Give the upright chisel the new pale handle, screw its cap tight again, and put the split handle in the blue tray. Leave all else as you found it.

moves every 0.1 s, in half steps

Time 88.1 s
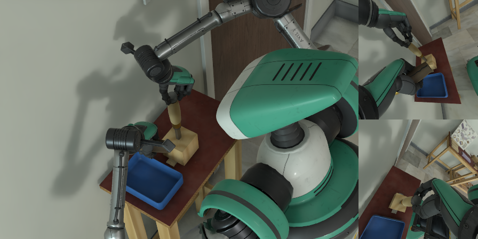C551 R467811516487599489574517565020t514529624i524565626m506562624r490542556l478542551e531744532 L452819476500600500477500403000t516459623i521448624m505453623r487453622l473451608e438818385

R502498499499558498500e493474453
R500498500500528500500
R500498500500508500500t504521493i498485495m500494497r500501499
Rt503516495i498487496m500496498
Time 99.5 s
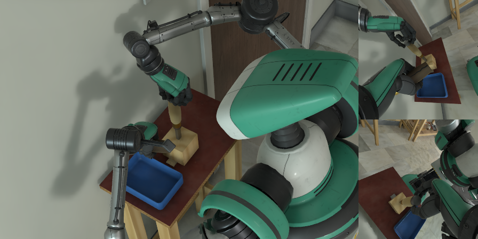C551 R467811516483598504595517476027t515525625i524567626m506566626r490540566l478539560e526764544 L452819476500600500477500403000t515459623i520448624m505453623r487453622l472452608e438818385

R500500500500510500500i500498500
R501500497500548500500t501510497i499494498m500496498r500500499l501500499e513500511
R501500497500590500500t502520494i499490497m500493496r500500497l501500497e526496519
R499500498500610500500t503525492i498488496m499490495
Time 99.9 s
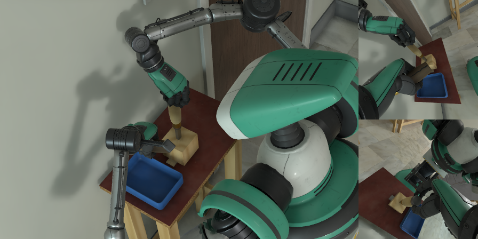C551 R466811515486598510581517445022t514527624i524565626m506564625r490540565l479539559e528764546 L452819476500600500477500403000t515459623i520448624m505453623r487453622l472452608e438818385

R499500498500616500500t504525491i498487495m499489495r500500497e551490530
R499498498501616502500r500500497l501500497
R499498498501616502500i498487496e566482528
R498498501499616503500r500500497e571472520
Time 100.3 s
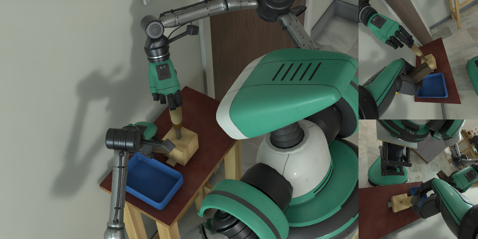C551 R466811516498598518511518402021t514528624i524565625m506563625r490540561l479539555e540761552 L452819476500600500477500403000t515459623i520448624m505453623r487453622l472452608e438819385

R498498501499616503500t504524492m500490496r500501497l500500498
R500498500501616502500
R498500501501616502500r500501498l500501498
R498500501501616502500
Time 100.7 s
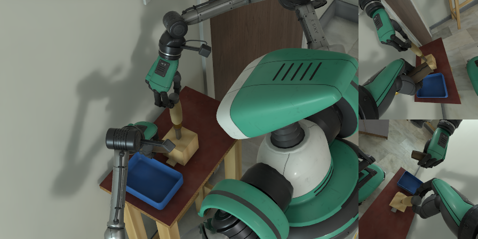C551 R466811516512598513433518428021t515528624i523565625m506563625r490541558l479539553e554754553 L452819476500600500477500403000t515459623i520448624m505453623r487453622l472452608e438818385

R499500503501614502500r500501498l500501498
R501500502501608502500e528428446
R501500502501604502500e513438448
R501500502503604501500r499501499l500501499e496468470
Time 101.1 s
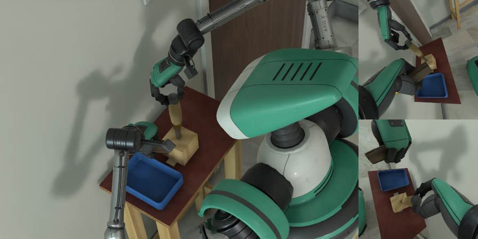C551 R466811516517598500402517498021t515528624i523565625m506563625r490541556l479540551e560742545 L452819476500600500477500403000t515459623i520448624m505453623r487453622l472452608e438818385

R502500503503604501500e479494489
R502500503503606501500e462512500
R501500502502610499500e443526506
R501498502502614499500e431528502
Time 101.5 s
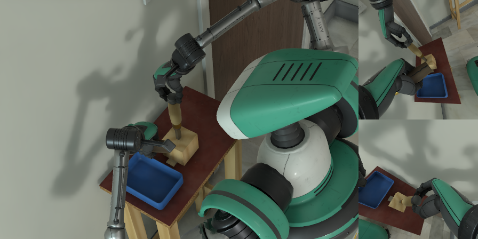C551 R466811516514598489423518561021t515528624i523565625m506563625r490542556l478541551e553743544 L452819476500600500477500403000t515459623i520448624m505453623r487453622l472452608e438819385

R501498502503616501500e429518487
R503498501503616501500
R503498498502616499500
R503500498502616499500e446492453
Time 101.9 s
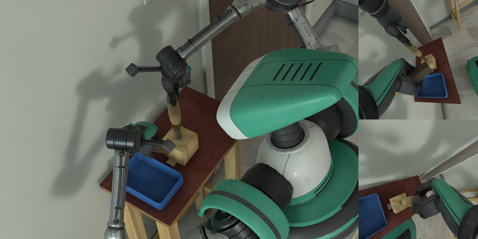C551 R466811516500598482496518598021t515528624i523565625m506563625r490542556l478541551e539745539 L452819476500600500477500403000t515459623i520448624m505453623r487453622l472452608e438818385

R503498501502616499500e453492454
R502498499502606499500
R502498499502590499500
R502498499500578500500e481492472
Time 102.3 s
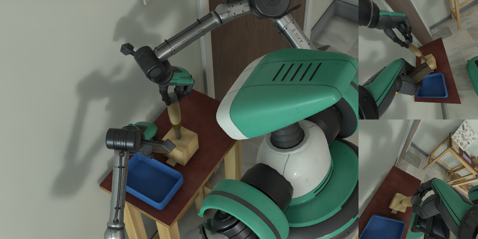C551 R466811516487599489573517566021t514529624i523565625m506563625r490542556l478541551e531745532 L452819476500600500477500403000t515459623i520448624m505453623r487453622l472452608e438818385

R502498499500560500500e494470452
R502498499500532500500t505524492i498486495r500501500
Rt504521493i498487496m500492497
Rt503516495i499489497m500494498
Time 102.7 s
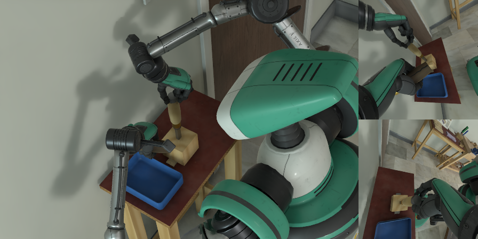C551 R467811516485599493589517543021t515529624i523565625m506563625r490542556l478541551e530741526 L452819475500600500477500403000t515459623i520448624m505453623r487453622l472452608e438818385

hold
hold
R500498500t502513496i498491497m500495498
Rt501505499i499497499m500498499
R500498500500498500500t500499500i500501500m500501500
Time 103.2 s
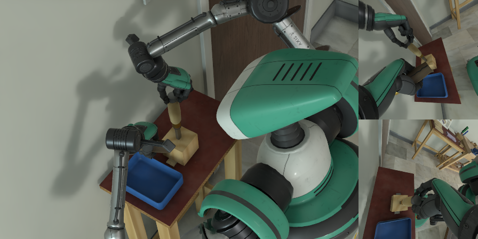C551 R467811516485599492589517543021t515528624i524566626m506563625r490543556l478541551e530741526 L452819476500600500477500403000t515459623i520448624m505453623r487453622l472452608e438818385

R500498500500490500500t500499500i500501500m500501500
R499498503500452500500t500498500i500502500m500502500e511504519
R499500503498412501500t500498500i500502500m500502500
R498500501498392501500t500496500i500504500m500506500r500500501l500500501
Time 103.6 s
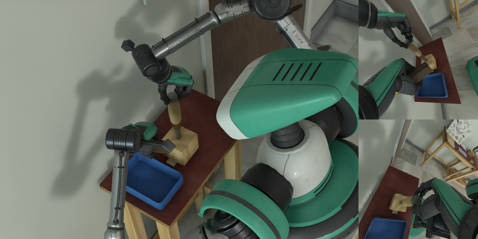C551 R466811516488598487568517571027t515526624i524569626m506566625r490543556l478541551e532742530 L452819476500600500477500403000t515459623i520448624m505453623r487453622l472452608e438818385

R498500501500388500500i500504500m500506500r500498504l500499503e540496532
R497500499500386500500i500502500m500506500r500499503l501497504e541512548
R497500499500386500500m500502500r500498506l501498505
R498500501500388500500r500499505l501499503
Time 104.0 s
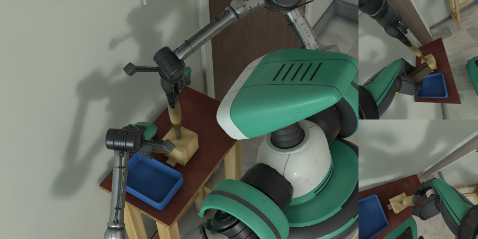C551 R466811516500598482502518598035t515523624i524572626m506572625r490541559l478539554e541744540 L452819475500600500477500403000t515459623i520448624m505453623r487453622l472452608e438818385

R497498499500388500500i500499500m500499500r500500504
R498500497499388498500m500499500r500500502l500500502
R498500497499388498500r500500502e547542551
R499500498498388501500r500500502
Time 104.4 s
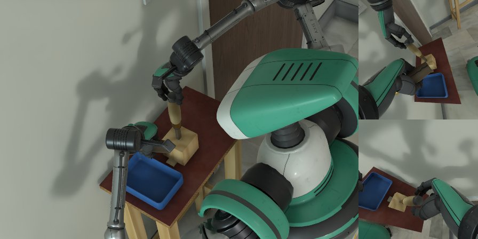C551 R466811516515598490421518559034t515522624i524571626m506572625r490540564l478539558e551752551 L452819476500600500477500403000t515459623i520448624m505453623r487453622l472452608e438818385

R500500496498388501500r500500502l501500502e535552542
R502502496497388499500
R502500496497386499500e507550526
R501500497497386499500
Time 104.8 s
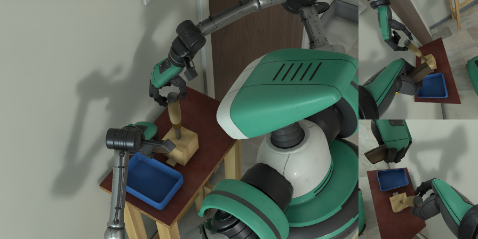C551 R466811516517598505404517480034t515522624i524571626m506571625r490540566l479539559e556763559 L452819476500600500477500403000t515459623i520448624m505453623r487453622l472452608e438818385

R501500495497388499500
R502500496496388498500e455542504
R503500498496386498500
R503500498497386499500e442528489
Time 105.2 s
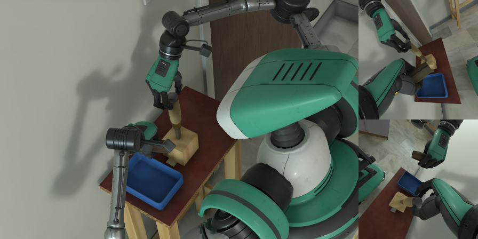C551 R466811516510598515442518420034t515522624i524571626m506571625r490540566l479539560e548772560 L452819476500600500477500403000t515459623i520448624m505453623r487453622l472452608e438818385

R505500497499386498500
R503498498499386498500e434510472
R503500498499394498500e441496468
R503500498501434497500
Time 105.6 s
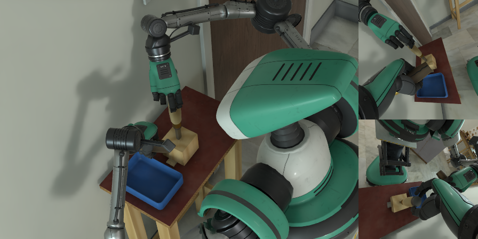C551 R466811516494599516530517406034t515522624i524571626m506571625r490540566l479539560e535775555 L452819476500600500477500403000t515459623i520448624m505453623r487453622l472452608e438818385

R502500499501476497500
hold
hold
Rt500502500i500496499m500497500
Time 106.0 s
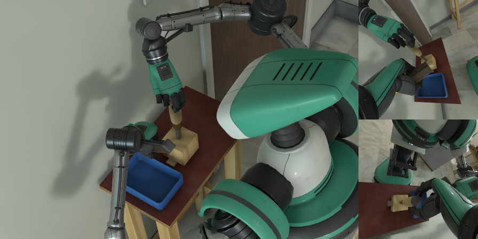C551 R466811516493599515540517410034t515522624i524571626m506571625r490540566l479539560e533775554 L452819476500600500477500403000t515459623i520448624m505453623r487453622l472452608e438818385

R501498497t500504500i500494499m500495500
Ri500494500
R500498500500510500500t500499500m500495500
R500500500500548500500m500495500
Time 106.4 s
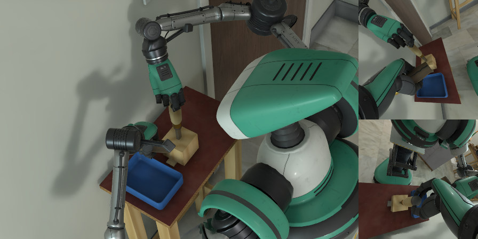C551 R466811515494599516537517409027t515524624i524566626m506566625r490540566l479539560e533775554 L452819476500600500477500403000t515459623i520448624m505453623r487453622l472452608e438818385

R497500499501588502500t500509499i499497499m500497499r500500499l500500499e552486524 Ll500501500
R498500501501608502500t501519495i499493497m500494497r500500497l500500498
R498498501501614502500t502526492i498489496m500491495l501500497
R498498501500614500500t504522493i498488496r500500497e565472514
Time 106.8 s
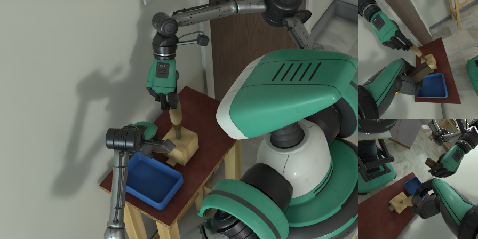C551 R466811516504598517476518404021t513528624i524565625m506563624r490541565l479539558e545772559 L452819476500600500477500403000t515459623i520448624m505453623r487453622l471452609e438819385

R498496501500612500500t505522494i498486496m500489496r500500497l501501497
R500496500501612502500r500500497
R500496500502614503500t505522493r500500497l500500498e539454491
R499498503501614502500t506522493r500500497l500500498
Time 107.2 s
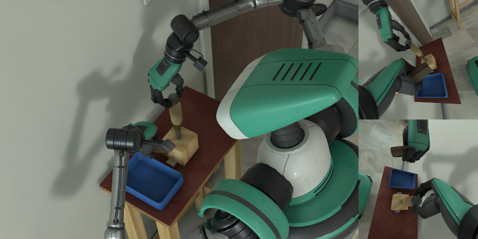C551 R466811516517598507409518463020t513528624i524564625m507563624r490540561l479540555e555764559 L452819476500600500477500403000t515459623i520448624m505453623r487453622l471452609e438818385

R499498503501614502500e508442471
R501498502501614502500r500501497l500501498
R501498502503614501500e479438454
R502498503503612501500
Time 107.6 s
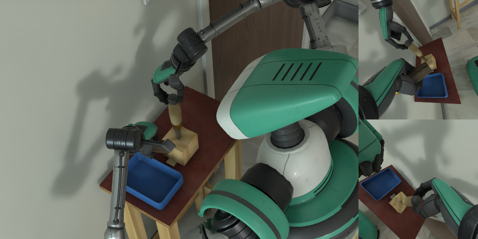C551 R466811516516598493408518534020t514528624i524564625m507562624r490541558l479540553e554752552 L452819476500600500477500403000t515459623i520448624m505453623r487453622l471452609e438818385

R502496503503612501500t506523492r500501499l500501499e451468457
R501496502503614501500
R501498502502606499500
R503496501502566499500r499501499l500501499
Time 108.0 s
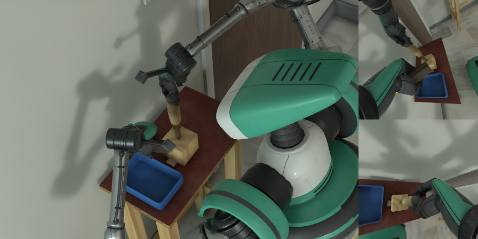C551 R466812516505598483471518594020t514529624i524564625m507562624r490542557l478541551e544746543 L452819476500600500477500403000t515459623i520448624m505453623r487453622l471452609e438819385

R502496499502526499500
Rt505519494i497487496m499492497
Rt505515496i498489497m499494498r500501499 Ll502501499
hold
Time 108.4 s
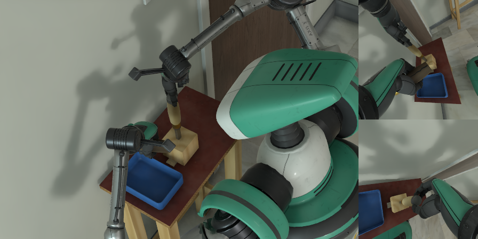C551 R466811516503598483482518597020t515529624i524565626m506562625r490543556l478542551e542745542 L452819476500600500477500403000t515459623i520448624m505453623r487453622l471452609e438819385

Rt505516495i498488496m499493497
Rt504515495i498489496m500494497
R500496500
Rm500495498
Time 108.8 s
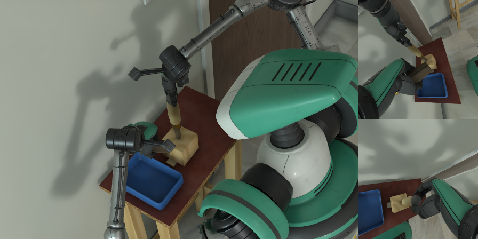C551 R466811516504598483482517597020t516528624i524565625m506561624r490543556l478542550e542745542 L452819476500600500477500403000t515459623i520448624m505453623r487453622l472452608e438819385

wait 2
R500496500t502508498i499494498m500498499
R500496500500498500500t500499500i500499500m501500500
Ri500501500m500501500
R500496500500492500500t500499500i500502500m500502500
R500498500500464500500t500499500i500502500m500502500e518504515
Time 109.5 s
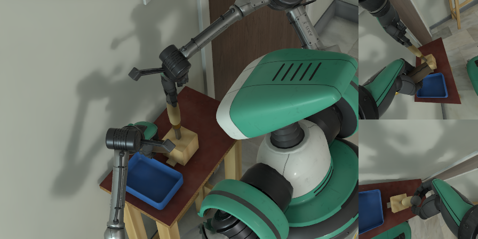C551 R466811516504598483479517596024t516525624i524567625m506563624r490543556l478542550e543745542 L452819476500600500477500403000t515459623i520448624m505453623r487453622l472452608e438819385

R499500498500432500500t500498500i500503500m500503500
R499500498498418501500t500496500i500503500m500503500e540522539
R499500498498414501500t500497500m500503500
R499500498500414500500t500499500
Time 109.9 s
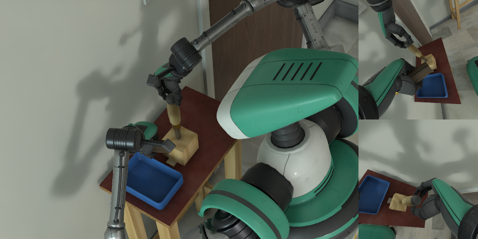C551 R466811516512598488430517570031t516522624i524570625m506566624r490543556l478542550e550750549 L452819476500600500477500403000t515459623i520448624m505453623r487453622l472452608e438818385

R499500498500420500500m500503500r500499502l500499501e530534533
R499500498500450500500m500503501r500498506l501498505
Rm500503501r500498505l500498504
R502500499i499501500r500499507l501498506
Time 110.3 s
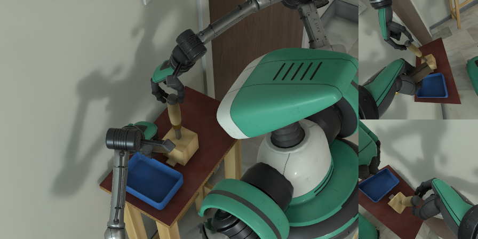C551 R466811516516599494409517539033t516523624i524570625m506570625r490541560l478540554e554754554 L452819476500600500477500403000t515459623i520448624m505453623r487453622l472452608e438818385

Rr500499505
Rm500501500r500499504l501500504
Rr500500502l500500502
Rt499500500r500500501
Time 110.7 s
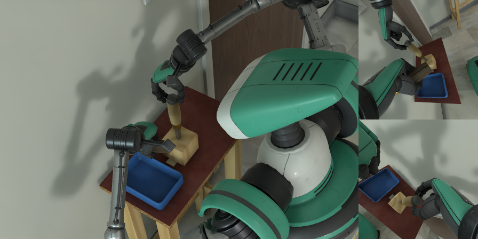C551 R466811516516599494410517539034t515522624i523571625m506571625r490540566l478539559e554754554 L452819476500600500477500403000t515459623i520448624m505453623r487453622l472452608e438818385

R502500499l500500501 Ll499500500
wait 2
R500500500
hold
Rt500505500i500494500m500494500
R501500497t500510500i500489500m500489500 Ll501501500
R500498496t501504499i500497499m500498499
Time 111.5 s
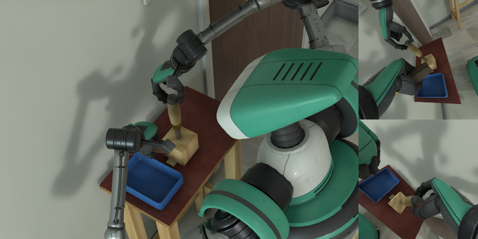C551 R466811516516599494410517539026t515526624i524567626m506566625r490540566l478539560e554755554 L452819476500600500477500403000t515459623i520448624m505453623r487453622l471451608e438818385

Rt502516496i499493498m500494497r500500498l500500498
R499498498500502500500t503529489i498487495m500490494r500500497l501500497
R500498500t504534485i498482493m499485493
R500498500498514501500t504532486i498481493r500500497l501501497
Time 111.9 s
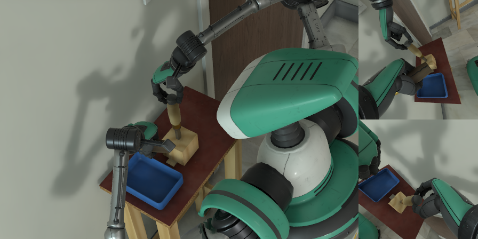C551 R466812515516598494410517540021t515530623i524567625m506564624r490540564l479539557e553754554 L452819476500600500477500403000t515459623i520448624m505453623r487453622l471452609e438818385

R500496500498536501500t504530488i497481494m499486495r500500497
R498496501500552500500t503523492i497484496m501489497l500500498
R498496501503558501500t505526490i497482495m501488496r500500497l500500498e477470470
R500496500503560501500t507531487i497481493m500486494l500500498
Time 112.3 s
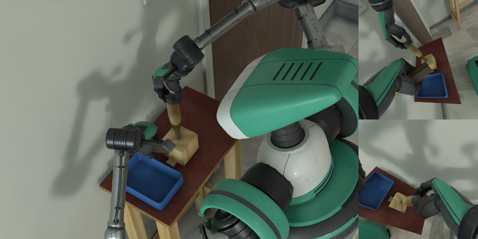C551 R466812516513599488428517567019t512530623i524566626m506564624r490540560l479540554e550750550 L452819476500600500477500403000t515459623i520448624m505453623r487453622l471452609e438818385

R501498502500560500500t509533486m499485493r500501497l500501498
R501496502500558500500l500501498
R501496502500558500500r500501498e472480470
R501496502500560500500i497482493r500501498
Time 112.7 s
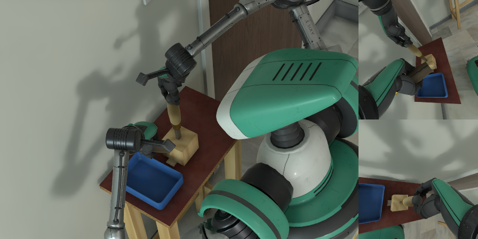C551 R466812516507598484458517589019t511531623i524565625m505564624r490541558l478541552e544746544 L452819476500600500477500403000t515459623i520448624m505453623r487453622l471452609e438818385

R501496502500560500500t511533485l500501499
R502496503502560499500
R502496503502560499500t514533485r499502499e473490472
R501496502500546500500
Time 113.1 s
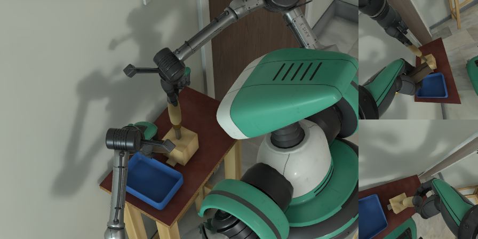C551 R466812516500599483500517599019t508531623i524564625m505564624r490542556l478542551e539744538 L452819476500600500477500403000t515459623i520448624m505453623r487453622l471452609e438818385

R501496502500524500500t517534485m500483493
Ll502501500
hold
hold
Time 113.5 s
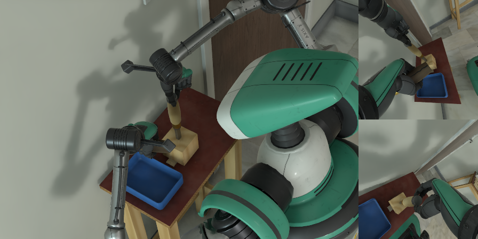C551 R466812516498599483515517597018t510531623i524564625m506563624r490543556l478542551e537744537 L452819476500600500477500403000t515459623i520448624m505453623r487453622l472451609e438818385

R499496503500536500500t516534484i497482493m499485493
R499496503500564500500e474498476
R498496501500550500500
hold
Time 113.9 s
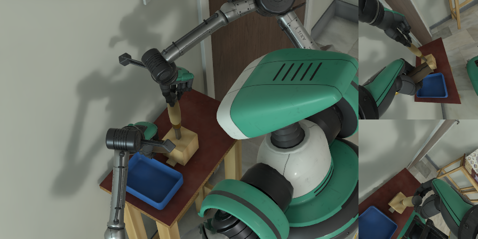C551 R466812516493599484541517590018t509531623i524564625m505563624r490543556l478542551e534744534 L452819476500600500477500403000t515459623i520448624m505453623r487453622l472451609e438818385

Rt518534484
hold
R498496504
Rt512520494i498490497m500492497 L498506501
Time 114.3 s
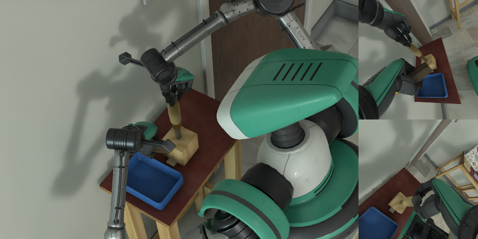C551 R466812516493599484544517588018t509531623i524564625m505563624r490543556l478542551e534744534 L452819476500600500477500403000t515459623i520448624m505453623r487453622l472451609e438818385

Rt501502500i500499500m500499500 L496520505500504500500
Rt500499500i500501500m500501500 L493544511498508501500
Rt501499500i500502500m500502500 L490572518498514501500
R499496503t502499500i500502500m500502500 L486592523500518500500
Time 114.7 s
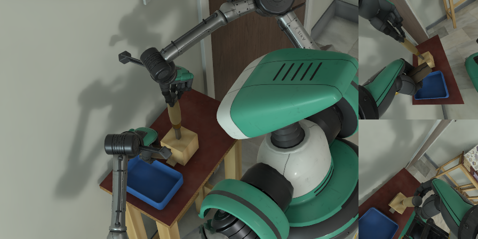C551 R466811516493599485545517588023t507528623i525566625m505566625r490543556l478542551e534744534 L450831479500600499469499405000t515459623i520448624m505453623r487453622l472451609e440822384

Rt502498500i500502500m500502500 L485600525502520499500
R500496500t504491500i500508500m500508500r500499502l500499501 L487602524500520500500
R500496500t506484500i499513500m501514500r500498506l501498505 L488600519500516500500
R500486500t506487501i499511500m501512500r500499504l500499503 L491594512501512502500
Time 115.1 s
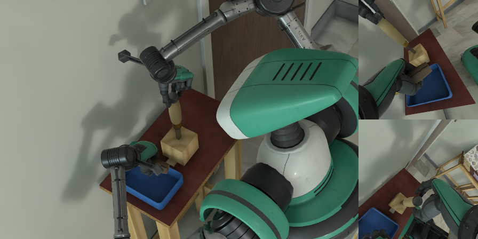C551 R466811516493599484545517588038t511520623i524573625m505573625r490542558l478541552e534744534 L447851483500600499458499409000t515459623i520448624m505453623r487453622l472451609e444830385

R502466499t504493501m501506500r500497504l501498506 L497586507
R510450501500498500500t502499501r500498504 L500572500
R527446507500494500500l501499504 L500552500
R549454515500488500500t500501500 L500534500
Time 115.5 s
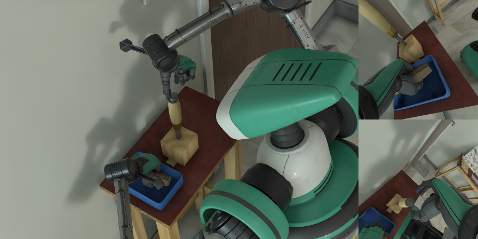C551 R470800517493598484542517589051t515513624i524579625m506580625r490539564l479539559e538741534 L447868484500600499455499411000t515459623i520448624m505453623r487453622l472451609e447834383

R576472524500480500500r500500502l500500501e581486533 L503518501500500500500
R593484530500474500500 L502508499
R601490532500472500500r500501502
R600492530499472498500e599536559 L500498500
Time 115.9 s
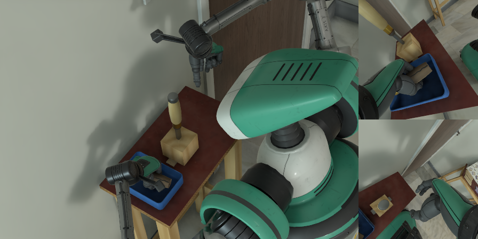C551 R490797524495598483524518595051t515514624i524579625m506579625r490540566l478539559e558741543 L447869484500600499455499411000t515459623i520448624m505453623r487453622l472451609e448835383

R596494531501472497500e597550556
R582496527501478497500e583548541
R558496519501484497500e555542530
R534496510501490497500e527532521
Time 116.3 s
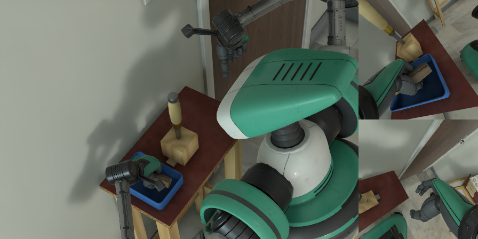C551 R505796529498599483509517598051t515514624i524579625m506579625r490540566l478539559e576751553 L447869484500600499455499411000t515459623i520448624m505453623r487453622l472451609e448835383

R514500503
hold
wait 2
Lt500494498i500504499m500501500l500501500
Lt500499500i500501500m500501500l500501500
